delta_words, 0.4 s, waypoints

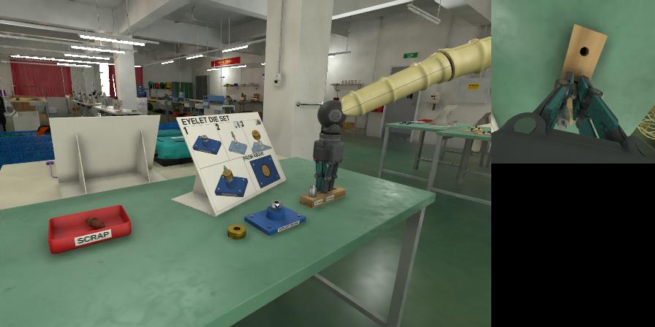R 268 284 816, 0 100 0, 61 -1 -79, 10. Base. Camera 334, 1 26 97, 100 -3 0

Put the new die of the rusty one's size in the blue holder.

R left 6 up 67 near 5 ccw 11 close 10 B500500500
